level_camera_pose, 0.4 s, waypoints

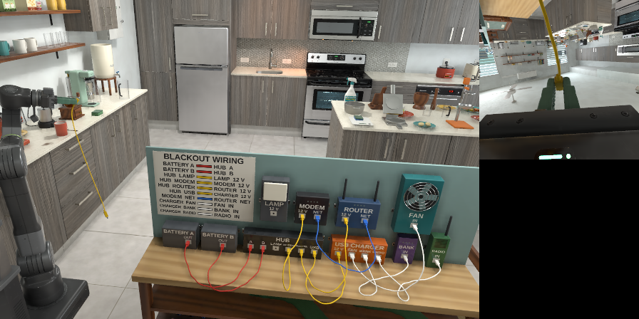R -690 391 1488, 88 18 44, -45 0 89, 12. Base. Camera 983, 1 40 92, 100 -2 0
R327598622588518544455500589012 B500500500

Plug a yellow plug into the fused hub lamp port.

R327598622588518544455500589000 B432501499
